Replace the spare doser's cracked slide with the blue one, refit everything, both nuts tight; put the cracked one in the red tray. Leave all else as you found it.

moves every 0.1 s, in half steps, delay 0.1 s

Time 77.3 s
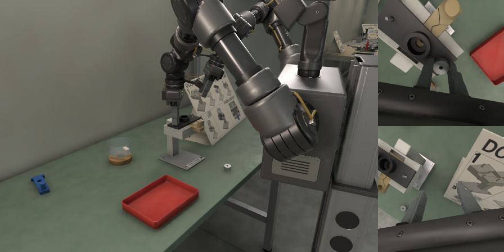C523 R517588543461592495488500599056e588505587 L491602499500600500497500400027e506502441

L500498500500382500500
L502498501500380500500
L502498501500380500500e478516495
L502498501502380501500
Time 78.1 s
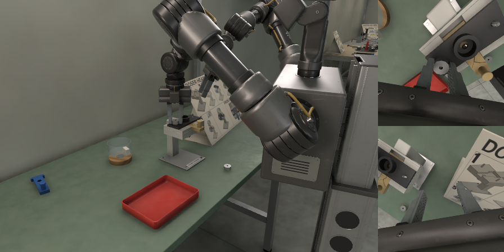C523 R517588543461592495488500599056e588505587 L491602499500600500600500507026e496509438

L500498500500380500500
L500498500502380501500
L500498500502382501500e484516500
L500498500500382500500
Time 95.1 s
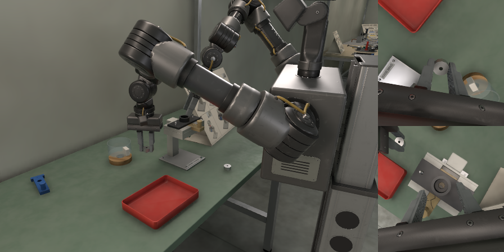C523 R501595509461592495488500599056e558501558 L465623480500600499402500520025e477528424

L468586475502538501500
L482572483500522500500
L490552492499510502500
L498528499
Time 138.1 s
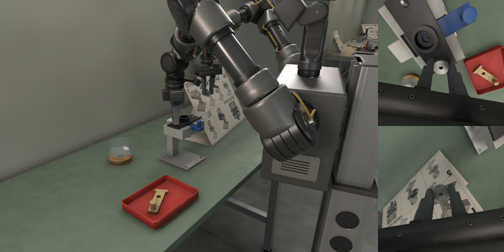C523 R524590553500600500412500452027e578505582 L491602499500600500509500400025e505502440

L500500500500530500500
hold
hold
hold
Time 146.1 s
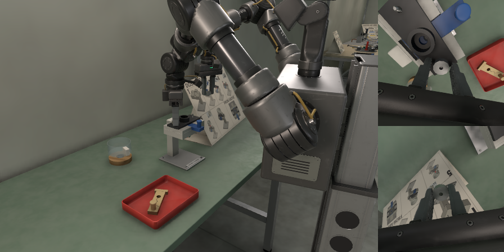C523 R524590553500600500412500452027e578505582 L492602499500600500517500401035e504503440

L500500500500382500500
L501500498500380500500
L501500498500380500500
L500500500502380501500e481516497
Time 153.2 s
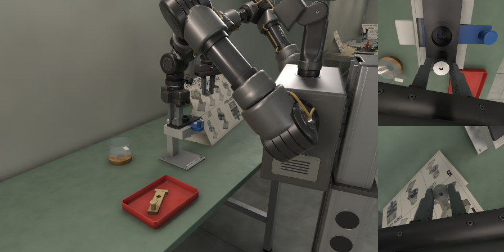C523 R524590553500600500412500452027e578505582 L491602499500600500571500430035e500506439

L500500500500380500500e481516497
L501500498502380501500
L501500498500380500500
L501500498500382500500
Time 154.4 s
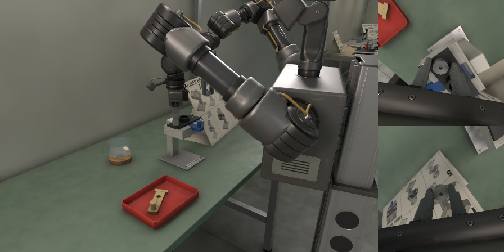C523 R524590553500600500412500452027e578505582 L492602499500600500484500599035e488518438

L503498499500380500500e503498499
L500500500500382500500e504496500
L500498500500382500500
L500500500500380500500e500498500
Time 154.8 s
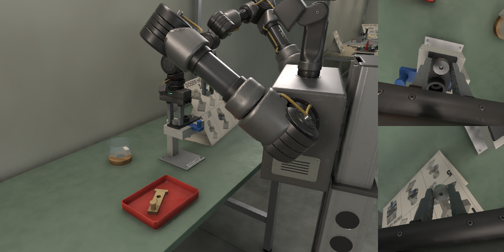C523 R524590553500600500412500452027e578505582 L492602499500600500416500555035e489518438

L500500500500380500500
L500500500500382500500e502498501
L500500500500390500500e501498498
L501498498500426500500
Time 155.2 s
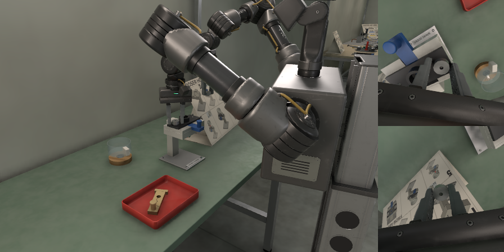C523 R524590553500600500412500452027e578505582 L492602499500600500403500475035e488518438

L501498498500470500500
hold
L500500500500500500481
L500500500
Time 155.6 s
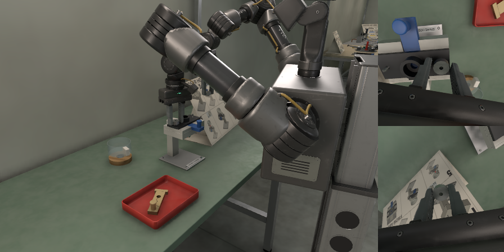C523 R524590553500600500412500452027e578505582 L492602499500600500417500445035e488518438

hold
hold
hold
hold
L500500500500544500500
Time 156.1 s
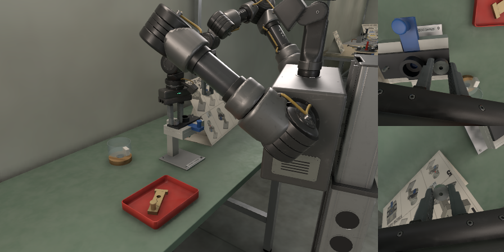C523 R524590553500600500412500452027e578505582 L491602499500600500417500445027e488518438

L500500500500586500500
L500500500500606500500e516480500
L500500500500610500500
L500500500500610500500
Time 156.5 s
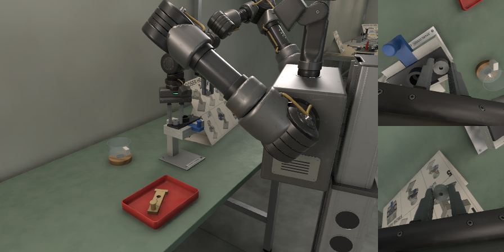C523 R524590553500600500412500452027e578505582 L491602499500600500400500498027e490516438

L500500500500610500500e520480502
L500500500500610500500
L500500500500610500500
L500500500500608500500
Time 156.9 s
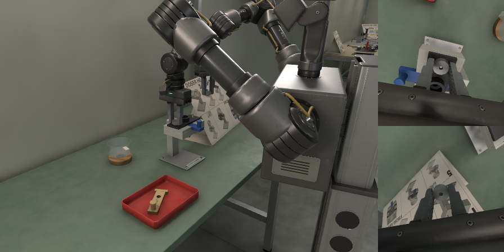C523 R524590553500600500412500452027e578505582 L491602499500600500427500568027e493512438

L500500500500610500500e522478505
L500500500500610500500
L500500500499610502500
L500500500499608502500
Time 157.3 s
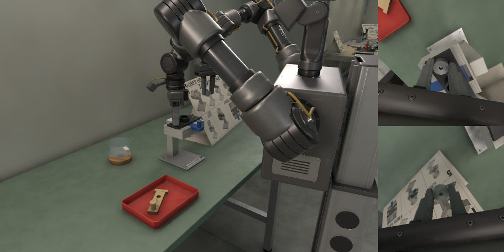C523 R524590553500600500412500452027e578505582 L491602499500600500495500600027e497508438

L500500500500610500500e526482507
L500500500498610499500
L500500500499610502500
L500500500499610502500
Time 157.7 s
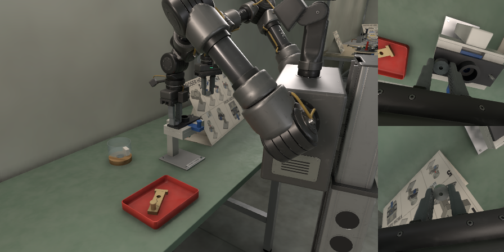C523 R524590553500600500412500452027e578505582 L492602499500600500566500575027e502505440

L500500500499610502500e511494506
L500500500499608502500
L500500500499610502500e499500502
L500500500499610502500
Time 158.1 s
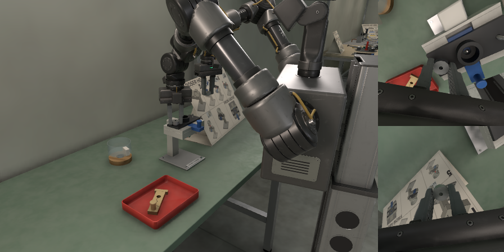C523 R524590553500600500412500452027e578505582 L492602499500600500600500508027e504503440

L500500500500604500500e497504501
L500500500500582500500
L500500500500558500500
L500500500500544500500
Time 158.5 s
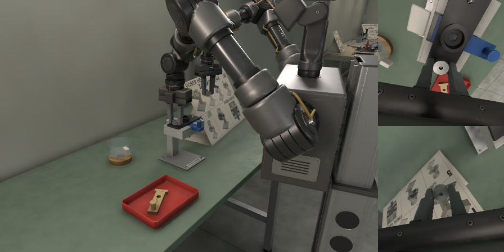C523 R524590553500600500412500452027e578505582 L492602499500600500585500447027e504503440

L500500500500538500500e499502502
L500500500500528500500
L500500500500518500500e491506500
L500500500500514500500
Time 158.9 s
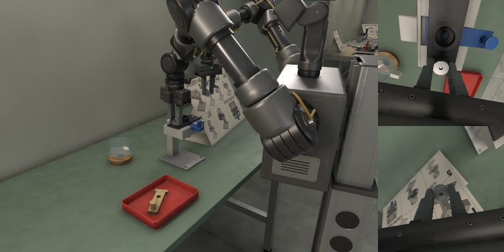C523 R524590553500600500412500452027e578505582 L492602499500600500570500429026e504503440

L500500500500512500500
L500500500500512500500
L500500500500514500500
L500500500500522500500
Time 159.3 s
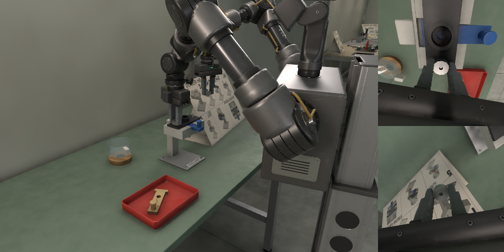C523 R524590553500600500412500452027e578505582 L492602499500600500563500422025e504503440

L500500500500532500500
L500500500500538500500
L500500500500496500500
hold
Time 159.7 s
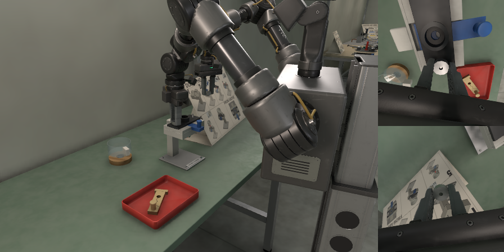C523 R524590553500600500412500452027e578505582 L492602499500600500548500412025e505503441

hold
hold
hold
L500500500500498500512
hold
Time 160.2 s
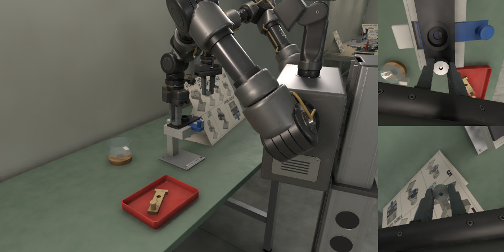C523 R524590553500600500412500452027e578505582 L492602499500600500555500416025e504503440

hold
hold
L498498499500500500508
L489482496
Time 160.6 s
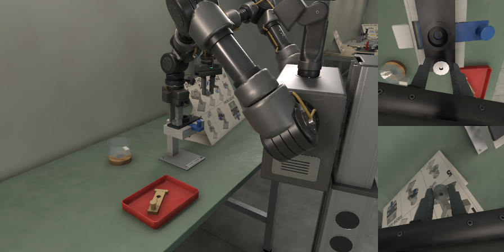C523 R524590553500600500412500452027e578505582 L492602499500600500555500417044e504503440

L472468493e497494485
L443488487e474514486
R497500496 L421522482500496500500e446540486
R487502474 L416544483505480503500e434552482
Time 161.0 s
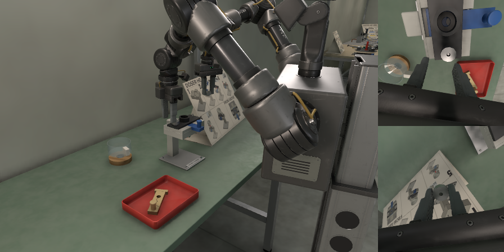C523 R524590553500600500412500452027e578505582 L484599497500600500555500417045e502503438

R472504448 L424544488511458506500e434554470
R464504425 L440534489514440508500e442546464
R460504412 L453526490518430508500
R459506409 L460522494521428507500
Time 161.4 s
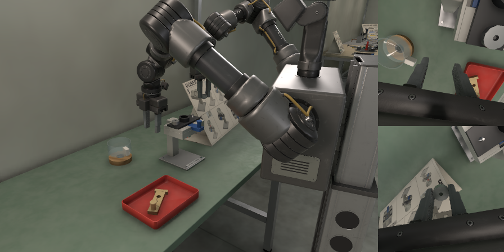C523 R518591542500600501412501452027e572504577 L469607495496600507579507439045e489514433

R458512411 L463524498522428505500
R459518418 L462524499526428503500
R464522428 L460524498528428499500
R477522451 L461524497529428498500
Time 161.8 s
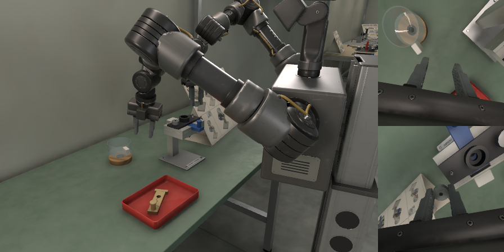C523 R510594524500600501412501452027e558505565 L461612494487597519598516487045e482520425

R489522474 L461526497530428496500
R497516494 L463526500531430494500e474538465
L462526502532432492500e475538466
L464532503527444492500
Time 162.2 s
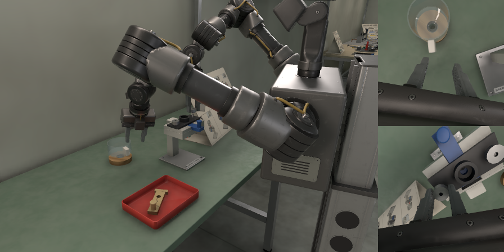C523 R508598519500600500412500452027e552507560 L453617494478593530592509538045e475529417

L467536502520460493500
L477526504512480495500
L489510503
hold
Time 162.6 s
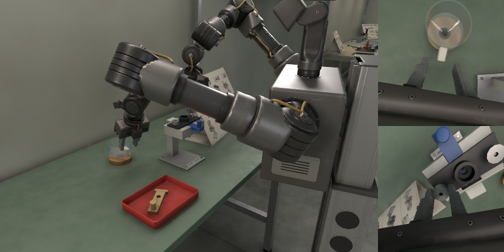C523 R507598519500600500412500452027e552508561 L447623495474590535580499560045e471536414

hold
hold
hold
hold
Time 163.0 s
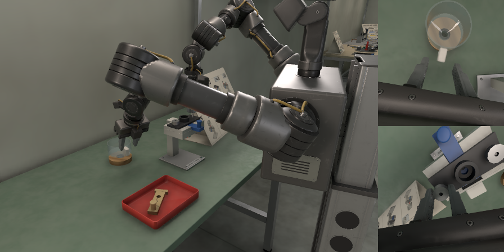C523 R508598519500600500412500452027e552508561 L447623495474590535580499560045e471537413

R498502499
R496506498
R498510499500498500500
R498510499
R500512500
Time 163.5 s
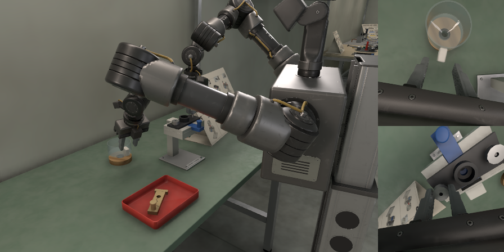C523 R507599519500600500413500452027e551508560 L447623495474590535580499560045e471537413

R500512500
R501510498
hold
hold
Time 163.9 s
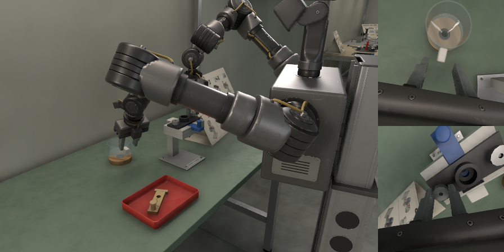C523 R507601519500600500413500451027e550509561 L447623495474590535580499560045e471537413

R500502500500546500500e499502502 L493524508
R500502500500594500500 L488546518
R500502500500618500500 L487552520499500502500
R500502500500620500500 L489540517501500503460
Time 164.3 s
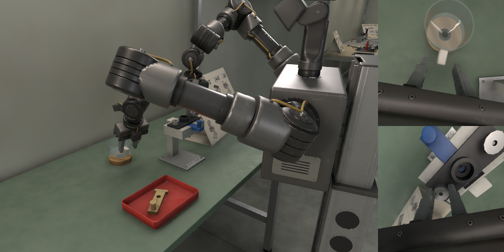C523 R507601519500600500402500480027e550510561 L446628496474590535580499560045e470540416

R500502500500620500500e492514510 L493522508502500501460
R500502500500620500500 L496508503500500500460
R500502500500620500500 L500500500500500500472
R500502500500620500500
